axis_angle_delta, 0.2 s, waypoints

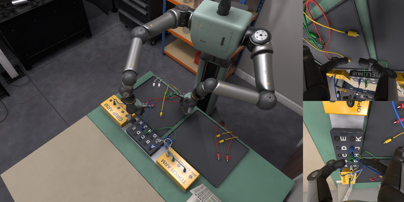R 688 -176 143, 0 25 -97, -99 14 4, 36, tips 0 -28 129, 23 101 131, 0 26 131, -23 102 129. L 456 -5 82, 16 -39 -91, 67 72 -19, 23, tips 0 21 129, 23 -102 129, 0 -19 130, -23 -103 129. Base. Camera 1237 267 1271, -50 -32 -81, -52 85 -1

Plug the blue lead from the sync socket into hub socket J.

right position: 0.0 0.0 0.0; rotation: -0.09 0.95 0.29 0.3; gripper: 3.6; thumb: 0.0 0.0 0.0; index: 0.0 0.2 -0.2; middle: 0.0 0.0 0.0; ring: 0.0 0.0 0.0
left position: -0.7 0.1 -0.7; rotation: 0.39 -0.20 -0.90 22.8; gripper: 2.2; thumb: 0.0 0.0 0.0; index: 0.0 0.0 0.0; middle: 0.0 0.0 0.0; ring: 0.0 0.0 0.1
base: 0.0 0.0 0.0
